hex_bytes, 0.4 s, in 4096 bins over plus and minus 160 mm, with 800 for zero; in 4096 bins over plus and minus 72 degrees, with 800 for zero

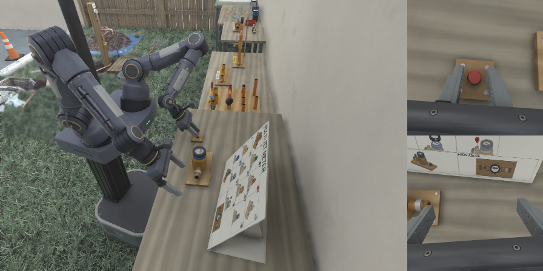R -89 636 514, 61 79 -2, -3 0 -100, 110. L -44 780 922, 61 79 -7, -12 1 -99, 30. Base. Camera 1673, -1 66 76, 100 1 0

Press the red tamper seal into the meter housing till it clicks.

800800800800800800000800804813800800800EDD800800800
